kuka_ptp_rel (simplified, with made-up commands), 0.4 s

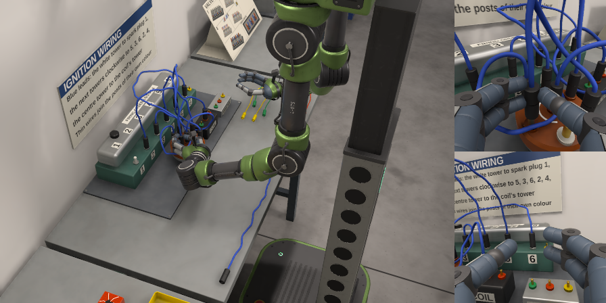R joints 57 -10 64 84 -109 -42, 404 -292 162, 97 20 16, 21 -98 0, 28, tips 0 -23 145, 12 22 146, -12 22 146. L joints 4 -7 73 81 -79 -20, 490 48 131, 76 -61 -21, -64 -76 -9, 10, tips 0 16 145, 12 -12 146, -12 -11 145. Torso joints 824. Base. Camera -201 1328 1420, 28 -68 -68, -93 -38 0

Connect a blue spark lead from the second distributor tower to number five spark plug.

R: GRIP(28.0)
L: PTP_REL {A1 -0.09, A2 0.95, A3 -2.78, A4 0.39, A5 0.36, A6 -1.82}
L: GRIP(0.0)
